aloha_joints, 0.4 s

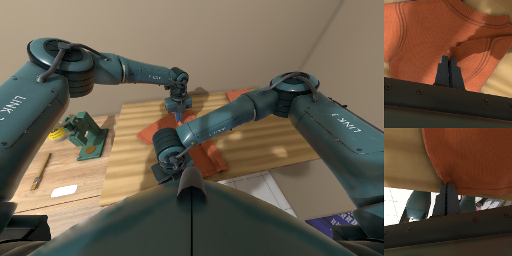R joints 87 3 -105 114 -99 77 -100, 268 55 822, 0 1 -100, 53 -85 -1, 2. L joints 99 6 -125 63 -66 69 -106, 549 64 831, -2 7 -100, 42 -91 -7, 4. Torso joints 345. Base. Head 0 49. Camera 108 0 1270, 66 0 -75, 0 -100 0
[1.727, 0.103, -2.179, 1.097, -1.155, 1.204, -1.855, 0.03, 1.513, 0.052, -1.828, 1.985, -1.734, 1.348, -1.739, 0.02, 0.345, 0.000, 0.000, 0.000, -0.001, 0.850]

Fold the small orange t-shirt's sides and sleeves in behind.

[1.737, 0.080, -2.181, 1.074, -1.151, 1.255, -1.880, 0.00, 1.499, 0.032, -1.822, 1.985, -1.737, 1.357, -1.613, 0.00, 0.345, 0.000, 0.000, 0.000, -0.002, 0.851]
